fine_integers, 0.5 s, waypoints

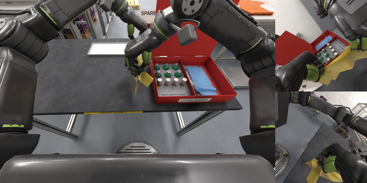R 358 1 215, 0 0 -100, 1 100 0, 0, tips 16 44 123, 23 55 125, 4 53 125, -13 49 121, -28 51 109. L 529 2 216, 0 -1 -100, 0 100 -1, 0, tips 15 -43 122, 20 -56 125, 4 -52 123, -13 -50 122, -28 -52 110. Base. Head 0 55. Camera 96 2 469, 57 0 -82, 0 -100 0
35753,147,21481,-193,-31368,13,0,1589,4373,12256,2317,5530,12530,368,5295,12463,-1283,4898,12134,-2791,5098,10906,52916,154,21558,-32,31407,-99,0,1490,-4269,12232,1956,-5615,12513,445,-5236,12348,-1264,-5024,12188,-2785,-5167,10956,0,0,0,-1,9615

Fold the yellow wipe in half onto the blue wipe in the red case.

35731,67,21489,-202,-31369,-19,0,1812,6639,11140,2000,3956,11826,484,4662,12076,-1275,4949,12114,-2789,5093,10907,52958,83,21546,-36,31402,-64,0,1854,-6555,11117,1956,-3986,11809,477,-4754,12133,-1264,-5099,12188,-2771,-5211,10957,-13,-13136,3,23,9602
